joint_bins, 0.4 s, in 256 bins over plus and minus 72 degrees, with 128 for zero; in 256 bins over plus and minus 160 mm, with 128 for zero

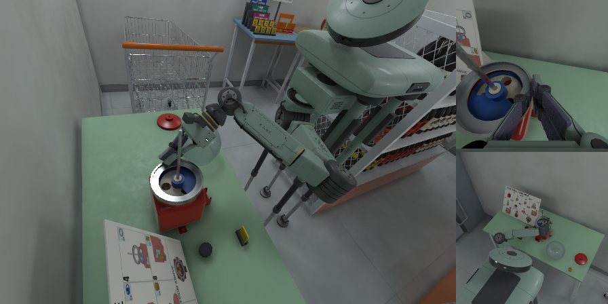R joints -72 98 70 131 121 84 -73, 753 77 986, 77 18 -61, 23 -97 0, 3. Torso joints 583. Base. Camera 847 467 1462, -42 -56 -72, -89 41 21

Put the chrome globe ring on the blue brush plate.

128 128 128 128 128 128 128 33 128 128 128 128
